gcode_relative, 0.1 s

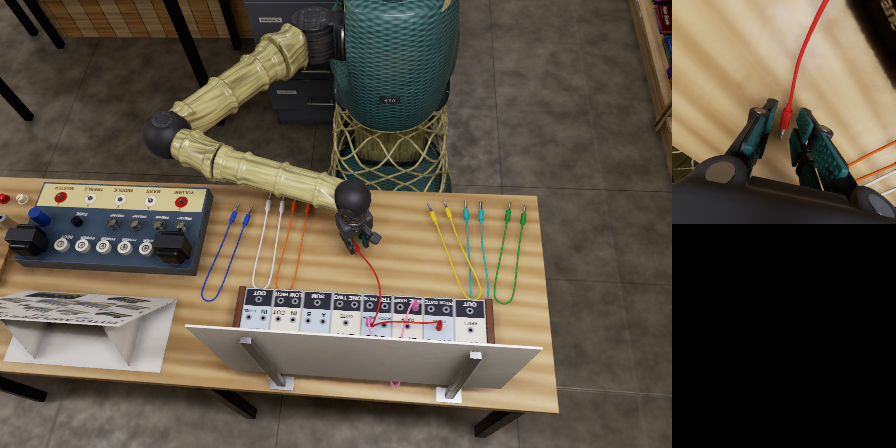R 622 -72 885, -2 -1 -100, 51 -86 -1, 28. Base. Camera 1233 19 2160, -46 -10 -88, -8 99 -7

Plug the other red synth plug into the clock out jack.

G91 G1 X1.2 Y0.8 Z-1.2
